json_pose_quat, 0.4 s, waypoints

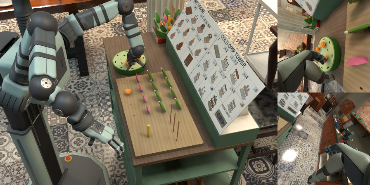R 443 -331 439, 0 0 -100, 100 0 0, 81, tips 13 -10 103, 18 89 104, 3 90 105, -11 90 102. L 287 482 97, -42 -3 -91, 0 -100 3, 44, tips 12 -11 105, 20 -67 105, 6 -68 105, -8 -34 55. Base. Camera 695 -875 1214, -19 71 -68, 97 24 -2
{"right": {"position": [0.443, -0.331, 0.439], "rotation": [0.001, -0.707, -0.707, 0.001], "gripper": 0.081, "thumb": [0.013, -0.010, 0.103], "index": [0.018, 0.089, 0.104], "middle": [0.003, 0.090, 0.105], "ring": [-0.011, 0.090, 0.102]}, "left": {"position": [0.287, 0.482, 0.097], "rotation": [0.015, 0.977, -0.002, -0.214], "gripper": 0.044, "thumb": [0.012, -0.011, 0.105], "index": [0.020, -0.067, 0.105], "middle": [0.006, -0.068, 0.105], "ring": [-0.008, -0.034, 0.055]}, "base": [0.000, 0.000, 0.000]}

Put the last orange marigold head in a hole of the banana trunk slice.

{"right": {"position": [0.443, -0.332, 0.438]}, "left": {"position": [0.327, 0.335, 0.071], "rotation": [0.000, 0.985, 0.003, -0.175], "thumb": [0.013, -0.011, 0.105], "index": [0.020, -0.067, 0.106]}}
